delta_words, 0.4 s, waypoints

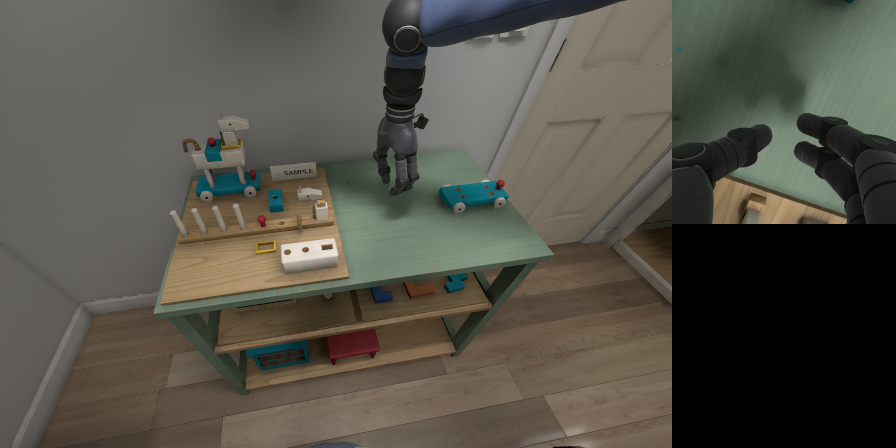R 142 476 596, 4 100 1, 48 -1 -88, 22, tips 0 -23 177, 15 22 178, -15 22 178. Camera 590, 0 73 68, 100 0 0

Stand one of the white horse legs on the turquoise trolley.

R left 148 up 15 near 31 ccw 8 tipleft 1t500500500i500499500m500499500
